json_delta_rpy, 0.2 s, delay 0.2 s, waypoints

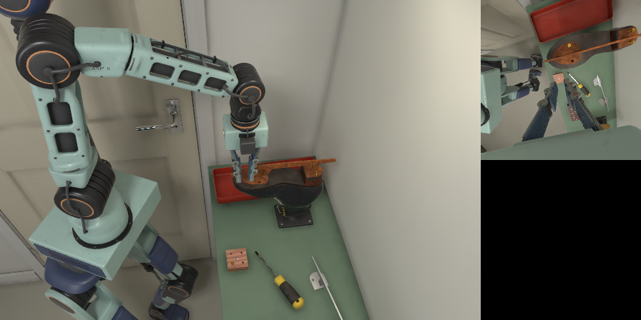R 338 208 1105, 1 -1 -100, 89 46 0, 18. Base. Camera 542 -382 1891, -22 61 -76, 94 34 0

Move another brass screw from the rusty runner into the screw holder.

{"arm": {"position": {"x": 0.5, "y": 86.2, "z": -7.9}, "rotation": {"roll": 0.1, "pitch": 0.3, "yaw": 0.0}}, "base": {"forward": 0.3, "left": 0.0, "turn_left": 0.0}}
